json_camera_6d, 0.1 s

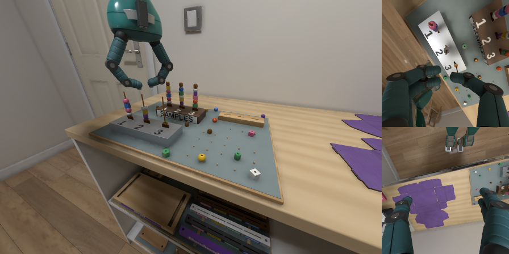R 292 -189 -64, 0 88 48, -83 -27 49, 126, tips 0 -75 146, 12 74 147, -12 74 147. L -100 -85 277, -4 89 45, 83 -22 51, 15, tips 0 16 129, 12 -15 131, -12 -15 130. Base. Head 34 29. Camera 192, 0 -88 -48
{"right": {"position": [0.292, -0.189, -0.064], "rotation": [-0.560, 0.397, -0.727, -0.829, -0.270, 0.490], "gripper": 0.126, "thumb": [0.000, -0.075, 0.146], "index": [0.012, 0.074, 0.147], "middle": [-0.012, 0.074, 0.147]}, "left": {"position": [-0.100, -0.085, 0.277], "rotation": [-0.559, -0.396, 0.728, 0.828, -0.222, 0.515], "gripper": 0.015, "thumb": [0.000, 0.016, 0.129], "index": [0.012, -0.015, 0.131], "middle": [-0.012, -0.015, 0.130]}, "base": [0.000, 0.000, 0.000], "head": [0.593, 0.504]}

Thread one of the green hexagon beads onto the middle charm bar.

{"right": {"position": [0.292, -0.189, -0.063], "rotation": [-0.560, 0.397, -0.728, -0.829, -0.270, 0.490], "gripper": 0.126, "thumb": [0.000, -0.075, 0.146], "index": [0.012, 0.074, 0.147], "middle": [-0.012, 0.074, 0.147]}, "left": {"position": [-0.072, -0.065, 0.239], "rotation": [-0.698, -0.335, 0.633, 0.716, -0.284, 0.638], "gripper": 0.014, "thumb": [0.000, 0.016, 0.129], "index": [0.012, -0.015, 0.131], "middle": [-0.012, -0.014, 0.130]}, "base": [0.000, 0.000, 0.000], "head": [0.593, 0.503]}
